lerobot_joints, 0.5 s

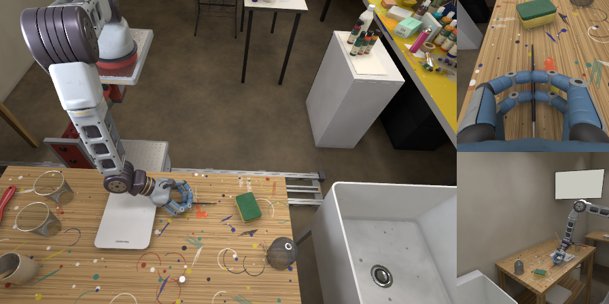R joints 75 69 99 94 48 -74, 469 -508 20, 76 0 -65, 0 -100 0, 0, tips 18 -7 130, 18 5 130, -18 9 131, -18 -9 131. Torso joints 598. Camera 571 -865 832, 3 58 -82, 100 2 5
{"j1.pos": 75.3, "j2.pos": 68.9, "j3.pos": 99.4, "j4.pos": 94.4, "j5.pos": 47.7, "j6.pos": -74.4, "grip.pos": 0, "thumb_x.pos": 18.4, "thumb_y.pos": -7.5, "thumb_z.pos": 130.0, "index_x.pos": 18.4, "index_y.pos": 5.1, "index_z.pos": 130.3, "middle_x.pos": -18.4, "middle_y.pos": 9.0, "middle_z.pos": 130.9, "ring_x.pos": -18.4, "ring_y.pos": -8.6, "ring_z.pos": 131.0, "t1.pos": 597.5}

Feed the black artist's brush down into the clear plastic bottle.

{"j1.pos": 75.3, "j2.pos": 64.8, "j3.pos": 102.1, "j4.pos": 93.1, "j5.pos": 47.6, "j6.pos": -72.4, "grip.pos": 0, "thumb_x.pos": 18.4, "thumb_y.pos": -6.6, "thumb_z.pos": 129.1, "index_x.pos": 18.4, "index_y.pos": 2.4, "index_z.pos": 128.6, "middle_x.pos": -18.4, "middle_y.pos": 4.2, "middle_z.pos": 128.5, "ring_x.pos": -18.4, "ring_y.pos": -4.1, "ring_z.pos": 128.6, "t1.pos": 597.6}
